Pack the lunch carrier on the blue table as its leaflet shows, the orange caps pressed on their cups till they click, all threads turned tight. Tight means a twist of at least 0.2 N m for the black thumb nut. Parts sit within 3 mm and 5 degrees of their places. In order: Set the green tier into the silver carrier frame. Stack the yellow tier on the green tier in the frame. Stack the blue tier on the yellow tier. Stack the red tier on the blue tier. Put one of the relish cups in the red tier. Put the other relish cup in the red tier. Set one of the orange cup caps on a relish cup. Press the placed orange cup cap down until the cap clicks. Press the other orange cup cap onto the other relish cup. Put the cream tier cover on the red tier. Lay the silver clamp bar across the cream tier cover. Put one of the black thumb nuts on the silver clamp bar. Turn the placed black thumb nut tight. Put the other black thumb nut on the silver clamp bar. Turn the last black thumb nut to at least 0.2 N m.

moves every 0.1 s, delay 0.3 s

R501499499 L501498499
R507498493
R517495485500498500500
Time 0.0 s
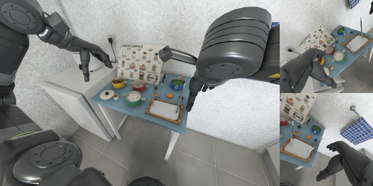C542 R543562309500600500555500583096t515488623i521606624m504606625r487607622l472604602e598520247 L455544335500600500445500417096t515512623i521394624m504394625r487393622l472396602e383542295 E534535

R530492475500497500500
R540489466500496500500
R546489461500496500500
R547488459500495500500
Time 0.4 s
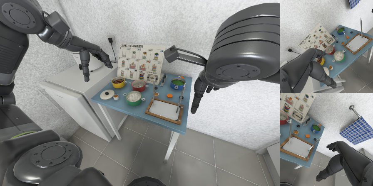C542 R547561306500600500554500584096t515488623i521606624m504606625r487607622l472604602e600520244 L456544335500600500445500417096t515512623i521394624m504394625r487393622l472396602e383542294 E534535

R547488460500495500500
R547488460500495500500
R548488460500495500500 L500499499
R548489459499495500500e517517437
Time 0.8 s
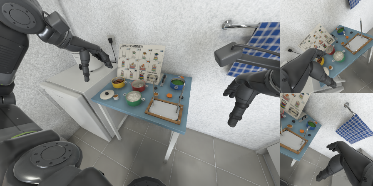C542 R564557292500600500549500587096t515488623i521606624m504606625r487607622l472604602e614523227 L455544335500600500445500417096t515512623i521394624m504394625r487393622l472396602e382542295 E534535

R548489459499495500500e512518436
R547488460500495500500
R547488460500496500500
R548489461500496500500
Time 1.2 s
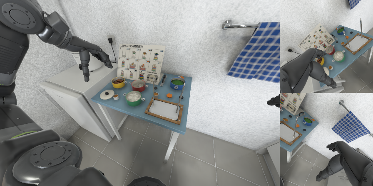C542 R583553276500600500543500590096t515488623i521606624m504606625r487607622l472604602e624530202 L455544335500600500445500417096t515512623i521394624m504394625r487393622l472396602e382543295 E534535

R548489461499496500500
R547489461499495500500
R540490466500496500500
R532492473500497500500
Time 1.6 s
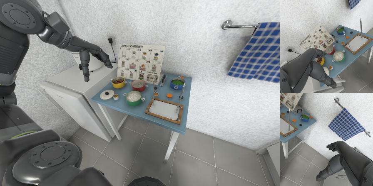C542 R601549261500600501537500593096t515488623i521606624m504606625r487607622l472604602e625538180 L455544335500600500445500417096t515512623i521394624m504394625r487393622l472396602e382543296 E534535

R520495484500498499500
hold
R502499499
hold
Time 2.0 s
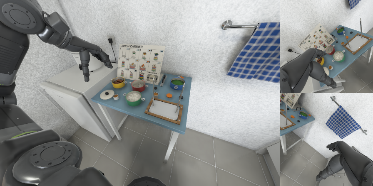C542 R616545249499600501533500595096t515488623i521606624m504606625r487607622l472604602e622544166 L455544335500600500445500417096t515512623i521394624m504394625r487393622l472396602e382543296 E534535

hold
hold
hold
L501501501
L503505503500499500500e499494495
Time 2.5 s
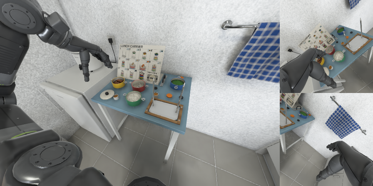C542 R617545248500600500532500595096t515488623i521606624m504606625r487607622l472604602e622545165 L455544335500600500445500417096t515512623i521394624m504394625r487393622l472396602e382543296 E534535

L506511505501498501500e495488487
L507519508501497501500e493480479
L506526509501496501500e493477474
L502530509500496500500e493476471
L499530507500496499500e495478471
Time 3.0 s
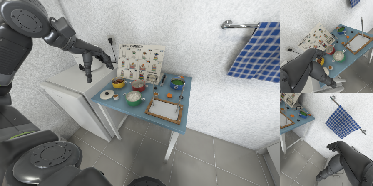C542 R617545248500600500532500595096t515488623i521606624m504606625r487607622l472604602e622545165 L457547337499600500446500416096t515512623i521394624m504394625r487393622l472396602e382540293 E534535

L497525505500496498500e496482474
L497518502e498488482
L498508501
hold
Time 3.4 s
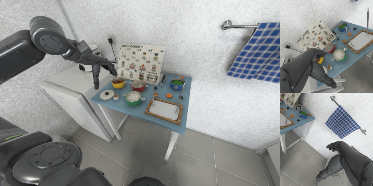C542 R617545248500600500532500595096t515488623i521606624m504606625r487607622l472604602e622545165 L457557340499600500450500413096t515512623i521394624m504394625r487393622l472396602e379532283 E534535

hold
hold
hold
hold
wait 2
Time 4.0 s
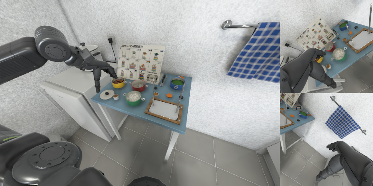C542 R617545248500600500532500595096t515488623i521606624m504606625r487607622l472604602e622545165 L456561340500600500452500412096t515512623i521394624m504394625r487393622l472396602e379529279 E534535

Li500499500
Lt500505498i500493497m500497498r500499500
Lt500513493i500485492m500489494r500493496l500497498
Lt500519488i500480487m500483489r500487492l499491494
Lt500519487i500482486m500483488r500484489l498483486
Lt498512489i500489490r500484488l498483484
Lt500506493i500494493m500492493
Lt500502497r500493494l499494493
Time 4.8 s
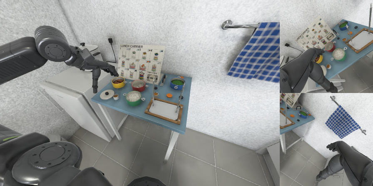C542 R617545248500600500532500595096t515488623i521606624m504606625r487607622l472604602e622545165 L456561340500600500452500412096t515524617i521382618m504384619r487386618l472393601e379529279 E534535

Lr500497497
L502502502500499500500t500496504i500505504m500505504r500505504l501503504
L507509506t500495505m500505504
L514518512499498500500i500504504m500505504
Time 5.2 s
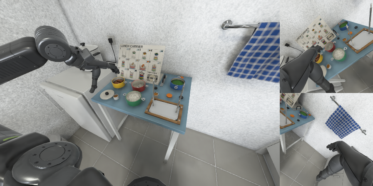C542 R617545248500600500532500595096t515488623i521606624m504606625r487607622l472604602e622545165 L456561340500600500452500412096t515536606i521371607m504370609r487370605l469375584e379529279 E534535

L520527518i500499499m500499500
L523533521500497500500t500496502i500502501m500501501l500501501
L524535522t500499501i500501501
L524534521501497500500t500498501i500502502e515536542
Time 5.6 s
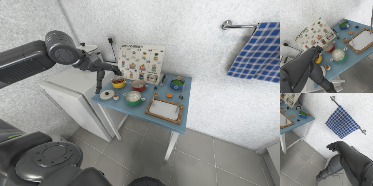C542 R617545248500600500532500595096t515488623i521606624m504606625r487607622l472604602e622545165 L460566343500600500453500412096t515532611i521375611m504375613r487375610l471379588e380529283 E534535

L520528519t500501500i500500501e514525532
L516524515500497499500t500498502i500501501m500501501e513497518
L514520513t500493504i500504502m500503501e514472509
L516522513500498500500t500501499i500501500m500499500e520463511
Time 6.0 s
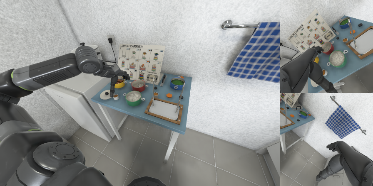C542 R617545248500600500532500595096t515488623i521606624m504606625r487607622l472604602e622545165 L469579351500600500456500410096t515530612i521376612m504376613r487375610l471380589e385538298 E534535

L520527517501498500500i500499500m500499500e528466518
L521529518500498500500i500498499
L518525515
L512517510500499499500
